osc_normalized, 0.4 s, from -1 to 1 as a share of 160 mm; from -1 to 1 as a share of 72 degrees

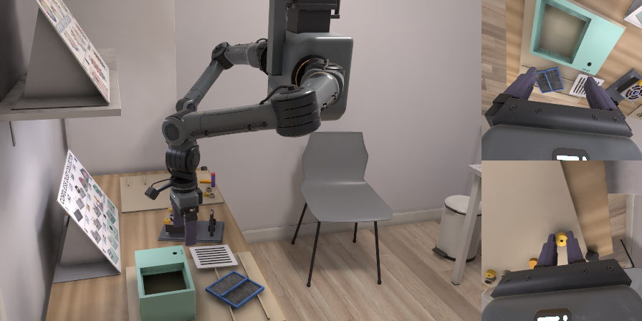R 325 -486 856, 0 -1 -100, -18 -98 1, 22. L 455 369 1038, 0 0 -100, 17 -98 0, 94. Base. Camera 582 1425 1653, -24 -90 -36, -97 24 2

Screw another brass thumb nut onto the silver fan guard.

[0.044, 0.439, 0.086, 0.004, 0.003, 0.207, 1.00, 0.000, 0.000, 0.000, 0.000, 0.000, 0.000, -1.00, 0.000, 0.000, 0.000]
